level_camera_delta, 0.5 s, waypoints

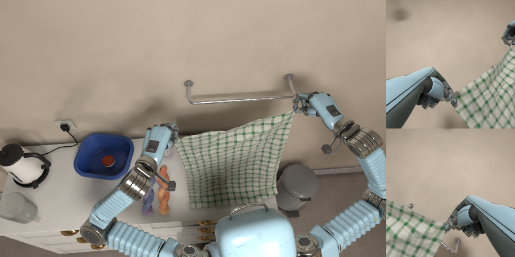R 343 809 566, -32 89 32, -30 -41 86, 0, tips 19 83 125, 19 94 128, 6 69 79, -10 65 58, -22 62 51. L -79 831 470, 27 89 36, -18 41 -89, 0, tips 17 -79 126, 18 -94 128, 7 -71 80, -9 -65 57, -22 -62 51. Camera 2232, -2 86 52, 100 2 0

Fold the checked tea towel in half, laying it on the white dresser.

R500500500500500500501t499518491i504477490m501499496r500500500l501500500 L500500500t501481492i504521491m501501496r500500500l500500500
